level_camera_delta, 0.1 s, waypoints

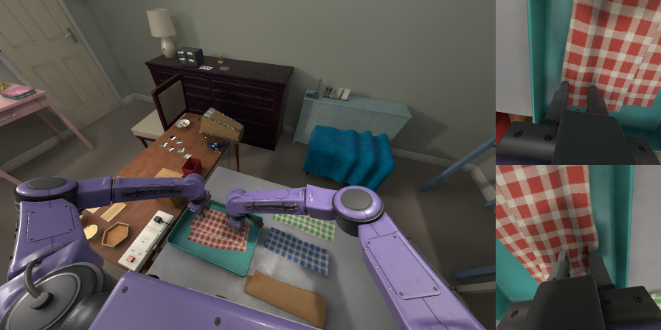R -35 708 276, 0 100 0, 35 0 94, 31. L -198 708 341, 0 100 1, -35 1 -94, 31. Base. Camera 729, 0 75 66, 100 0 0

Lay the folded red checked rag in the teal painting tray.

R501502500500500500495 L500505499499500500495 B500500501
